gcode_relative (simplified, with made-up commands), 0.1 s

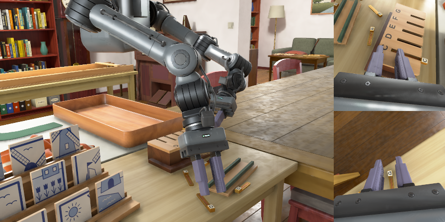R 594 -626 65, 34 -38 -86, -74 -67 0, 27. L 479 -263 76, -20 -82 -54, -97 24 0, 27. Base. Camera 751 -1205 398, -39 88 -26, 92 40 -2

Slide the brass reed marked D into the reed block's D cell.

T1 G91 G1 X0.8 Y-1.1 Z-0.4 A-0.1 B-0.1 C0.1 S26.8
